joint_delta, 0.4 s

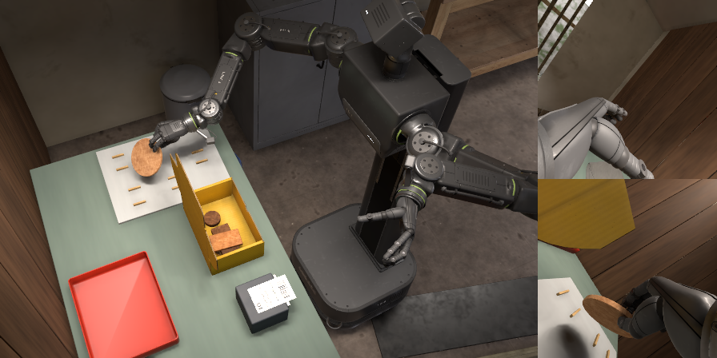R joints 72 59 -97 97 -14 -43 90, 656 -312 133, 61 -20 -77, 79 17 59, 5, tips 12 32 103, 20 49 105, 5 50 105, -8 34 48, -18 34 44. L joints 52 114 -21 138 -138 71 -18, 427 427 549, 99 -6 -11, -6 -100 -5, 81, tips 13 10 103, 18 -89 104, 3 -90 105, -11 -90 102, -24 -88 86. Torso joints 780. Base. Camera 902 820 1547, -29 -50 -82, -89 46 3

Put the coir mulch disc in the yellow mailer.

R690689424705923588148495t502512496i499491497m500492497r500500499l500500500 L499499500499499500500500
